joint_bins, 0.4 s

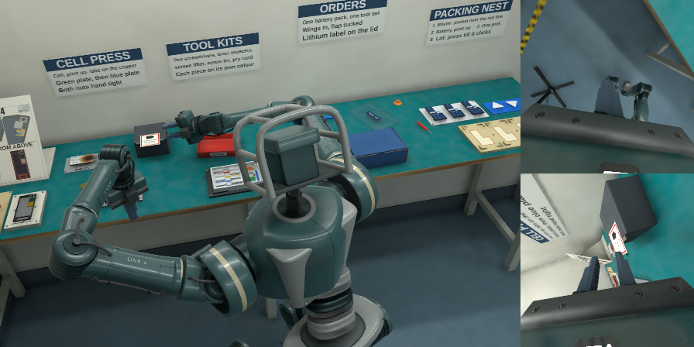R joints 103 23 -118 68 -133 11 -24, 747 -76 131, 83 45 -35, -30 -18 -94, 28. L joints 134 50 -117 105 -62 91 49, 422 243 171, 1 0 -100, 0 -100 0, 0. Torso joints 246. Base. Camera -557 559 1119, 59 -47 -65, -65 -76 -5

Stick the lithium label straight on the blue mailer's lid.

123 127 132 126 124 129 128 64 128 128 128 128 128 128 128 0 128 128 128 128
